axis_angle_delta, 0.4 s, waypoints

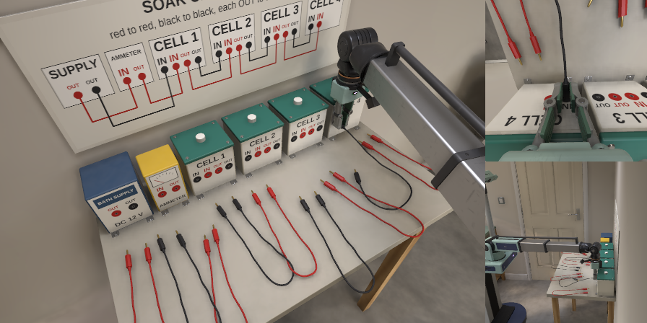R 929 -238 75, -2 0 -100, -1 100 0, 12. Base. Camera 441 306 629, 64 -29 -72, -47 -88 -6

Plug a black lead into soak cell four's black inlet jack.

position: 1.0 -0.1 -0.1; rotation: -0.17 -0.98 -0.13 0.8; gripper: 0.0
base: 0.0 0.0 0.0
